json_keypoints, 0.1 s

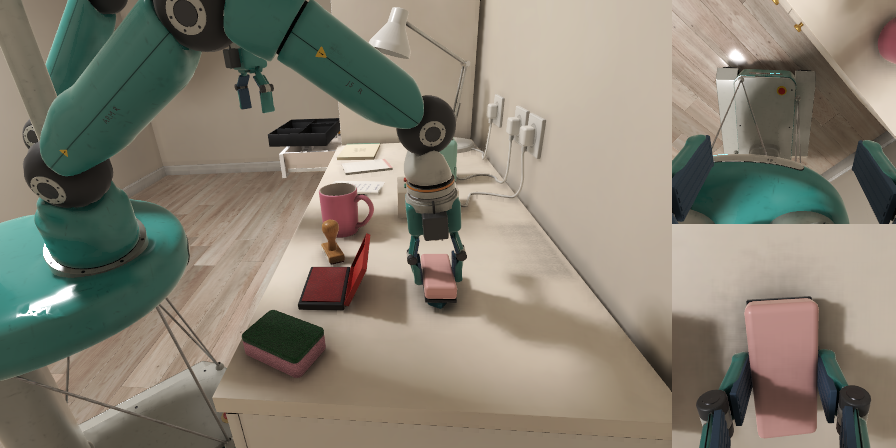R 461 -559 34, 15 0 -99, 70 -71 10, 45. L 431 -82 249, 0 0 -100, 0 -100 0, 96. Camera 50 -881 367, 52 74 -42, 79 -61 -8
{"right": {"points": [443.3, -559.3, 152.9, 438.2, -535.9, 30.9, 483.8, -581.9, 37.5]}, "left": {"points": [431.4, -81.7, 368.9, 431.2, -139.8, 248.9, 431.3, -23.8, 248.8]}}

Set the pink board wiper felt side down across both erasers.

{"right": {"points": [442.7, -559.7, 152.6, 431.0, -529.4, 29.6, 489.9, -588.9, 38.2]}, "left": {"points": [431.4, -81.7, 368.8, 431.3, -139.8, 248.9, 431.3, -23.8, 248.8]}}
